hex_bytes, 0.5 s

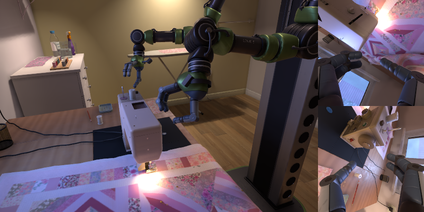R -149 279 970, -26 58 -77, -31 -81 -50, 70, tips 0 -44 145, 12 44 146, -12 44 146. L 15 259 509, -61 79 -8, 57 38 -73, 36, tips 0 27 129, 12 -26 130, -12 -26 130. Camera 515, -2 40 91, 100 4 0

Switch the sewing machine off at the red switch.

8269377BC542A1F5A095280085D8008007A78008007A68009A07B369DA2178ABCCB51800800800800800800800800800
